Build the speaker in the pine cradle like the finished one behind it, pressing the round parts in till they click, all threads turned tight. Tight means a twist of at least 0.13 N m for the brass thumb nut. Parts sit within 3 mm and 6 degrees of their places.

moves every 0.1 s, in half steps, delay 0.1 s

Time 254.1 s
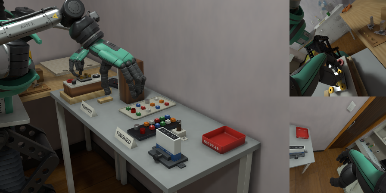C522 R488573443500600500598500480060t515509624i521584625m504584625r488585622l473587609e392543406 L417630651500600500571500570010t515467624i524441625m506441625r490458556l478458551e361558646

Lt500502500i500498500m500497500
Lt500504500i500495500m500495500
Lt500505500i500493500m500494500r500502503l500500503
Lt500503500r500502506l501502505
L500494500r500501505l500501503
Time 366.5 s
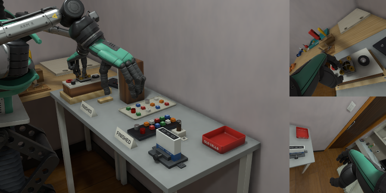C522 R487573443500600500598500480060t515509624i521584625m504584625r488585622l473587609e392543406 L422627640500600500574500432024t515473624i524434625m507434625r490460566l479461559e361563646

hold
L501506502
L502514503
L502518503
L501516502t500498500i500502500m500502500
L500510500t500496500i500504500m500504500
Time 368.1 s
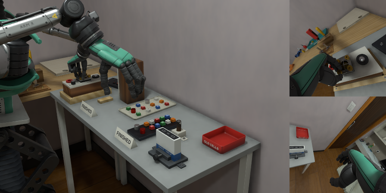C522 R488573443500600500598500480060t515509624i521584625m504584625r488585622l473587609e392543406 L422631641500600500570500429010t515467624i524442625m506441625r490460565l479461559e361564646

L497498499500606500500t501487496i498507498m500507497r500500497l501500497
L497498499499610498500t501485495i498508497m500507497r500500497l501499498
L497500499499610498500t501483494i498509497m499508497l501499498
L497500499499610498500t501481493i498510496m499509496r500500497l500500498
L497500499499610498500l500500498
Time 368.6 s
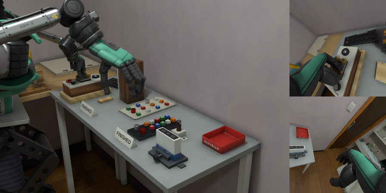C522 R487573443500600500598500480060t515509624i521584625m504584625r488585622l473587609e392543406 L422631641500600499481499402008t516465624i524443625m506442625r490460561l479460555e341562645

L497500499501610497500m500508496r500499497l500500498
L497500499499604498500l500499498e418490461
L497500499499596498500
L497500499499588498500t500482493r500499498l500499499
L497500499499580498500
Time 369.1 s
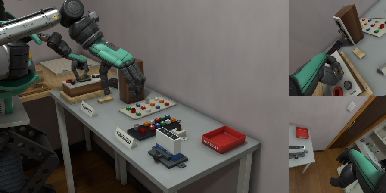C522 R487573443500600500598500480060t515509624i521584625m504584625r488585622l473587609e392543406 L422631641499600500409499458008t516465624i523442625m505442625r490459558l478459552e318559636

L498498501497574499500
L498498501497574499500
L500498500499574498500i498511496r500499499
L500498500499576498500
L500498500497586499500
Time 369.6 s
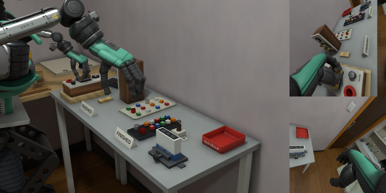C522 R488573443500600500598500480060t515509624i521584625m504584625r488585622l473587609e392543406 L422631642499600501403499526008t515464623i523442625m505441625r490458556l478459551e318558636

L500498500497600499500
L502498499499592498500
L502498499499572498500e556504523
L502498499500558500500
L502498499502554499500t500483494i498509497l500500499
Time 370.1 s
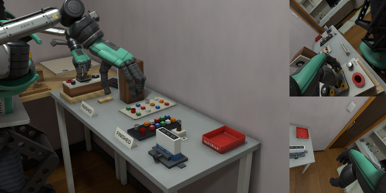C522 R488572444500600500598500480060t515509624i521584625m504584625r488585622l473587609e392543406 L422631642500600499448501585008t515465624i523443625m506442625r490457556l478459551e333561642

L500498500502552499500
L500498500501552502500t500482493i498509496
L502498499501554502500
L502498499500554500500
L502498499502552499500e544500504
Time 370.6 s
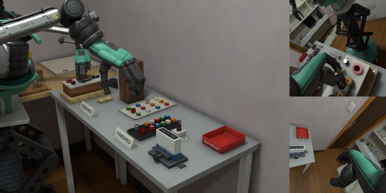C522 R487573444500600500598500480060t515509624i521584625m504584625r488585622l473587609e392543406 L422631642500600500494500600008t515465624i523443625m506442625r490457556l478459550e345562645

L500498500502552499500
L500498500501552502500
L500498500501552502500t501483494e542494501
L500498500500552500500t500484495i499508497m500507497
L500498500500554500500t500484494i499509497
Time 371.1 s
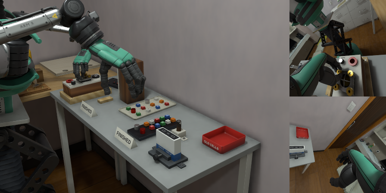C522 R488573443500600500598500480060t515509624i521584625m504584625r488585622l473587609e392542406 L422631641500600500542500591008t515465624i523443625m506442625r490457556l478459550e357562646

L499498498500554500500t500486495i499508497m500506497
L499498498502552499500
L499498498501536502500t500484494i498508497m500507497
L499498498501516502500t499482493i498509496m500508496
Lt499481493m500507497
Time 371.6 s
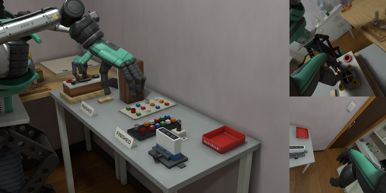C522 R488573443500600500598500480060t515509624i521584625m504584625r488585622l473587609e392542406 L422631641500600500574500567008t516466624i524443625m505442624r490457556l478459550e364562646

Li498510496
Lt499483494i498509497
Lt499492498i499504499m500503499
Lt500501500i500499500m500499500
hold
Lt500501500i500498500m500498500
Lt500501500i500498500m500498500
Lt500503500i500496500m500496500
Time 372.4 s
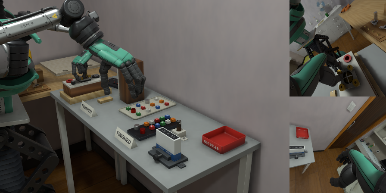C522 R487573443500600500598500480060t515509624i521584625m504584625r488585622l473587609e392542406 L422631641500600500575500566013t516468624i524441625m505441625r490457556l478459550e364562646

L500490500t499505500i500494500m500494500r500500503l501502502
L500478500500498500500r500501503l501502505
L500478500500468500500t499502500m501497501r500502507l500501504e482488502
L498488501500428500500r500501504l500501506e459492503
L497496502500402500500i500499500m501499500e439498502
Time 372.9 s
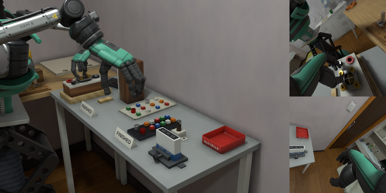C522 R488573443500600500598500480060t515509624i521584625m504584625r488585622l473587609e392542406 L422627641500600500563500578023t515473624i524435625m506434625r490459561l478460555e362561646

L498500501500394500500r500500502l501500504
L498500501500392500500l501500502
L497500499499392498500r500500502
L497500499499392498500r500500502
L499498498500392500500
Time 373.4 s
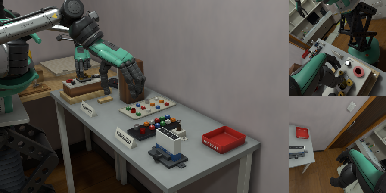C522 R487573443500600500598500480060t515509624i521584625m504584625r488585622l473587609e392542406 L422628641499600500472500596024t515473624i524434625m507434625r490459564l479461559e343561645

L499498498500392500500
L499498498502392499500r500501501e415492463
L499500498502400499500
L499500498502410499500
L500498500502416499500e461494478
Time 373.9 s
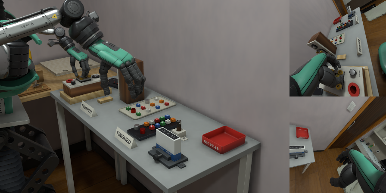C522 R487573443500600500598500480060t515509624i521584625m504584625r488585622l473587609e392543406 L421628641499600500405499533024t515473624i524434625m507434625r490460566l479461559e321558637

L501500497500420500500
L501498497499422498500
L501500497500422500500
L502500499500416500500
L503498501502410499500
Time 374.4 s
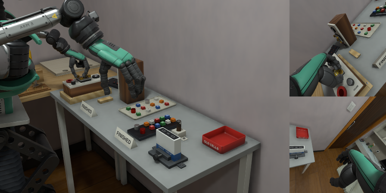C522 R487573443500600500598500480060t515509624i521584625m504584625r488585622l473587609e392543406 L421628641499600499408499461024t515473624i524434625m507434625r490460566l479461559e315557634

L502498503503402501500
L502500503501402502500
L503500501503434501500
L500500500501472502500
hold
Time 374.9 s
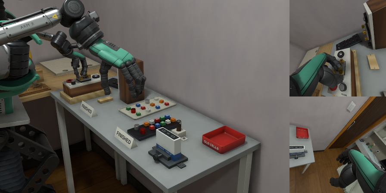C522 R488573443500600500598500480060t515509624i521584625m504584625r488585622l473587609e392543406 L422627641501600500456500410024t515473624i524434625m507434625r490460566l479461559e328560641

hold
hold
hold
L504506502
L506510501
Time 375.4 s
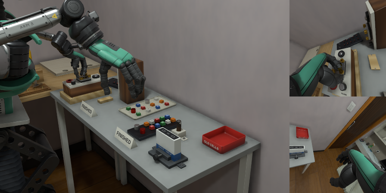C522 R487573443500600500598500480060t515509624i521584625m504584625r488585622l473587609e392543406 L422627641500600500457500410024t515473624i524434625m507434625r490460566l479461559e329560641

L503514501
L501516502t500497500i500501500m500502500
Lt500495500i500504500m500504500
L501504502
Lt500496500i500504500m500504500
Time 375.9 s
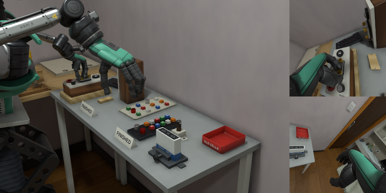C522 R487573443500600500598500480060t515509624i521584625m504584625r488585622l473587609e392543406 L422631641500600500457500410019t515470624i524436625m507436625r490460566l479461559e330561642

Lt500496500i500504500m500504500
Lt500501500i500504500m500504500
Li500504500m500504500
Li500504500m500499500
Lt500493498i499502499m500502499
Lt501483495i499505498m499506497r500499498l500499498
L499498498500502500500t502480494i498507497m499508497r500500497l501500497
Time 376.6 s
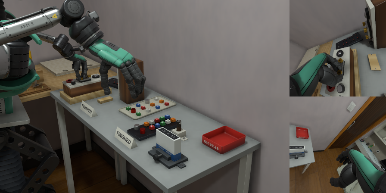C522 R488573443500600500598500480060t515509624i521584625m504584625r488585622l473587609e392543406 L422631641500600500457500410013t515469624i524442625m507440625r490460566l479461559e330561642

L500498500500518500500
L499498503500536500500t502484495i498508497m500508497r500500497l501500497
L499498503500546500500t502483494i499509497m500508496r499500497
L500498500501548497500t501480493i499510496m500509496l500500498
L500498500501548497500t500478491i498511495m500509495r500500497l500500498
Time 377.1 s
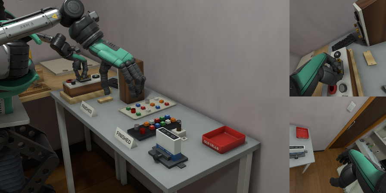C522 R487573443500600500598500480060t515509624i521584625m504584625r488585622l473587609e392543406 L422631641499600500438499421009t517466624i523442625m506442625r490460561l480461555e325560639

L502498499500548500500t498484494i498508497m500506497l500500498
L502498499500548500500r500499497l500499498
L502498499499548498500t495486495l500499498
L500498500500546500500t495483494i498511496m500507497
L500498500500548500500t495481492i498512495m500508496r500499499l500499499
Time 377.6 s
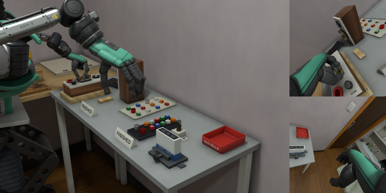C522 R487573444500600500598500480060t515509624i521584625m504584625r488585622l473587609e392543406 L422631641500600500411500455008t519465624i524441625m506443624r490459558l479460552e318557636

L500498500500548500500t495478491i498514495m500509496
L500498500500548500500i498513495r500499499l500499499
L502498499500548500500t494479491r499499499
L501498497499548498500
L501498497499548498500
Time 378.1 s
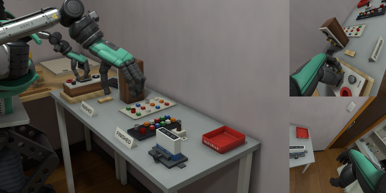C522 R487573443500600500598500480060t515509624i521584625m504584625r488585622l473587609e392543406 L422631642499600500400499496007t520464624i524441625m506444624r490458556l478459551e318556635

L501498497500546500500t491479491r500499500
L501498497500530500500
hold
L501496497500504500500t489478491m500506496
hold
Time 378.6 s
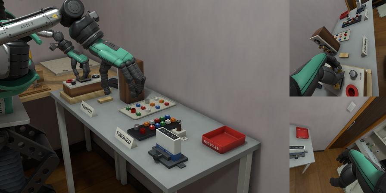C522 R487573444500600500598500480060t515509624i521584625m504584625r488585622l473587609e392543406 L422631642500600500403500525007t521464624i524441625m506445624r490457556l478458551e320557637

Lt488479491
Lt494485494i498510496m500505497
L501498497t496494498i499503499m500502499
Lt500501500i500499500m500499500
Lt500501500i500499500m500498500
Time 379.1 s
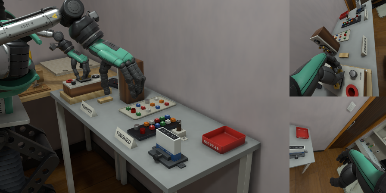C522 R487573444500600500598500480060t515509624i521584625m504584625r488585622l473587609e392543406 L422631642500600500403500526007t521465624i524440625m506445624r490457556l478458551e320557637

L499498498t499502500i500498500m500497500
Lt499502500i500498500m500497500
L500498500t498505500i500495500m500493500r500501501l500501501
L500486500t496505500m501492500r500502504
L498476501t495504500m501494501l501502505
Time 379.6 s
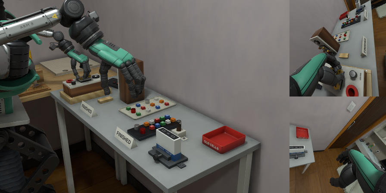C522 R487573443500600500598500480060t515509624i521584625m504584625r488585622l473587609e392543406 L422631641500600500404500526015t521468624i524437625m506440624r490457556l478459551e320557637

L498482501r500501507l501501504
L500492500t497501500
Lr500500504l500500502
Lr500500502
Lr500500502l500500502
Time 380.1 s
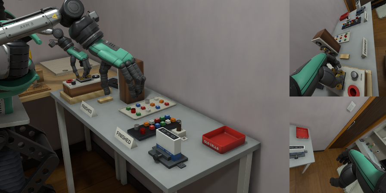C522 R487573443500600500598500480060t515509624i521584625m504584625r488585622l473587609e392543406 L422627641500600500404500526024t516472624i524434625m507434625r490459564l478460556e319557636

hold
L498500501l500500502
hold
hold
L500498500l501500501
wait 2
L500500500501470502500e487504494
L500500500501438502500
L499498498500426500500
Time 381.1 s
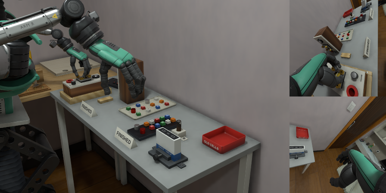C522 R488573444500600500598500480060t515509624i521584625m504584625r488585622l473587609e392543406 L422627642499600500401499512024t515473624i524434625m507434625r490459566l479461559e318557636

L498500497500426500500
L501500497500424500500
L503500501500418500500
L504498502502414499500
L503498501502414499500
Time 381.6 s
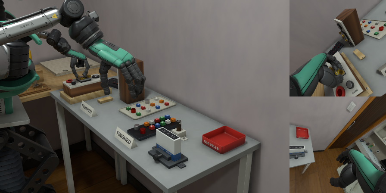C522 R487573443500600500598500480060t515509624i521584625m504584625r488585622l473587609e392543406 L422627641499600499417499444024t515473624i524434625m507434625r490459566l479461559e317557635

L502500499502430499500
L501508497501462502500
L499514498
L497516499
L499514498
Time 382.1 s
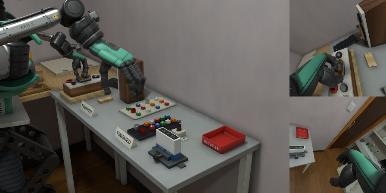C522 R488573443500600500598500480060t515509624i521584625m504584625r488585622l473587609e392543406 L422629641500600500445500416024t515473624i524434625m507434625r490459566l479461559e326560640

L500508500
hold
hold
Lt500496500i500504500m500505500
hold
L501500502i500505500m500505500
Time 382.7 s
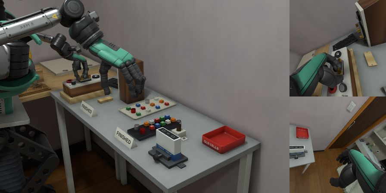C522 R487573443500600500598500480060t515509624i521584625m504584625r488585622l473587609e392543406 L422630641500600500445500416022t515472624i524435625m507435625r490459566l479461559e327560640

Lt500497500i500505500m500505500
Lt499497500i500505500m500505500
Lt499497500i500505500m500505500
Lt500501500i499502500m500501500
Lt501492498i499504499m499504498r500500499l500500499
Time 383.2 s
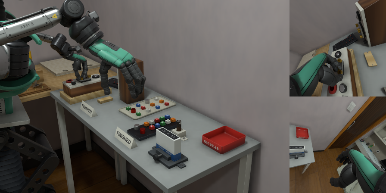C522 R487573443500600500598500480060t515509624i521584625m504584625r488585622l473587609e392543406 L422630641500600500445500416011t515468624i525442626m507442626r490459566l479461559e327560640

Lt502482494i498508497m499508496r500500497l500500497
Lt502478492i498510496m499510495
Lt501484494i498508497m500508496r500500497
Lt502483495i498509497m500509496r500500497l501499498
Ll501499498
Lr500500497l501499498
Lt501483494r500500497l500500498
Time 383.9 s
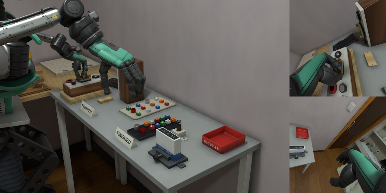C522 R487573443500600500598500480060t515509624i521584625m504584625r488585622l473587609e392543406 L422631641500600500445500416008t516466624i524443626m506443625r490460561l479460555e327560640

hold
Lr500499497l500500498
hold
L500498500500510500500
L500498500499528498500r500499499l500499499
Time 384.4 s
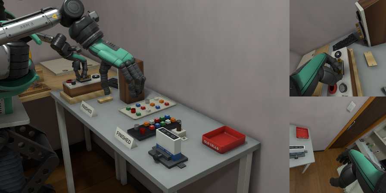C522 R487573443500600500598500480060t515509624i521584625m504584625r488585622l473587609e392543406 L422631641500600500445500417008t516466624i524442626m506443625r490459557l479459552e327560640

L500500500499540498500
L500500500500546500500
L500498500500548500500t499483494i498510496m500507497r499499499
L502498499499548498500
L501498497499548498500t496481492i497512495m500507496e478498488
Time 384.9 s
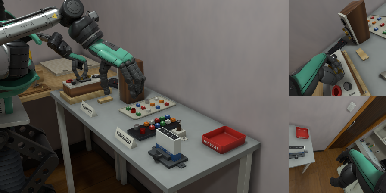C522 R487573444500600500598500480060t515509624i521584625m504584625r488585622l473587609e392543406 L422631641500600500418499443008t520466624i524441626m506445625r490458556l478459551e320557637

L501498497500548500500t494478491i497514494m499507496
L502498496500548500500t493476490i497516494m499508496
L501498494500548500500t493477490
L501498497500548500500
L502498496499548498500t496478491
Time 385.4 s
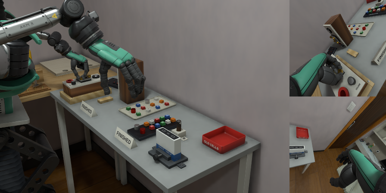C522 R487573444500600500598500480060t515509624i521584625m504584625r488585622l473587609e392543406 L422631641499600500401499483005t517464623i525440626m505447624r490457556l478458551e317556635

L502498496499550498500
L502498496500550500500i496517493m501505497
L502498496500550500500
L503498493500550500500t493479491i496518493m501503498
L500498493500540500500
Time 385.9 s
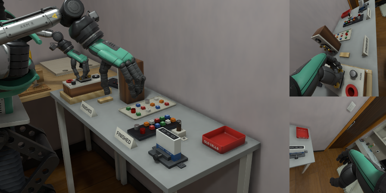C522 R487573444500600500598500480060t515509624i521584625m504584625r488585622l473587609e392543406 L422631642500600500404500526005t520464624i526439626m506449623r490457556l478458551e319557636

L500498493498522501500t492478491m500501500
Lt500480492i495519492m500499501
Lt504479492i494521492m500500501
Lt509485494i496514495m500508496
L494502494t505491497i498507498m500505498
